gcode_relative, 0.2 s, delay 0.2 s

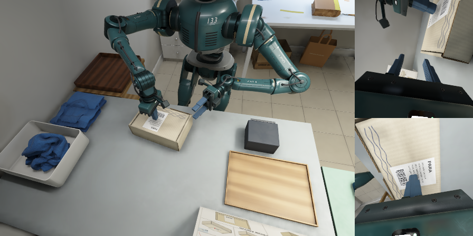R 525 -56 103, 2 0 -100, 100 0 2, 0. L 461 114 134, 93 -35 -10, -12 -2 -99, 50. Base. Camera 914 293 734, -52 -32 -79, -42 91 -9

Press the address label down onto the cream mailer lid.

T1 G91 G1 X0.1 Y0.1 Z-3.3
T2 G91 G1 X2.3 Y9.5 Z2.1 A0.1 B-0.3 C-0.1 S50.1
